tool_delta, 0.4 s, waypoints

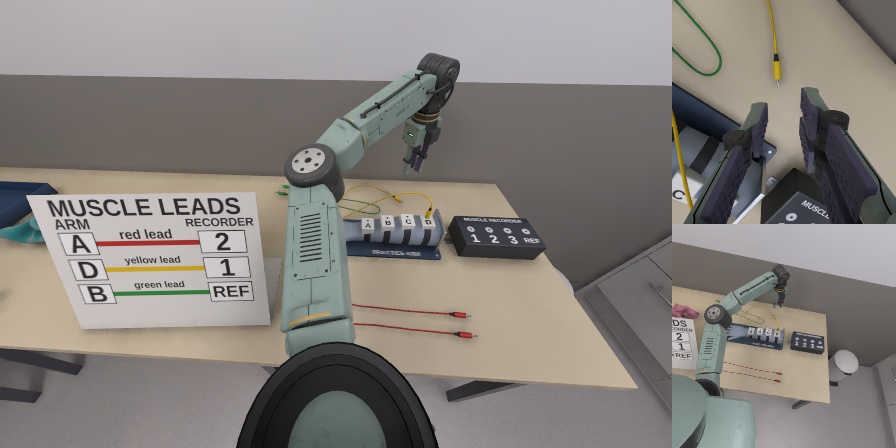R 229 380 596, 4 100 9, 81 -8 58, 27. Base. Camera 531, 0 73 68, 100 0 0

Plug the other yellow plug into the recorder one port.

R522493562508486487500 B500500500
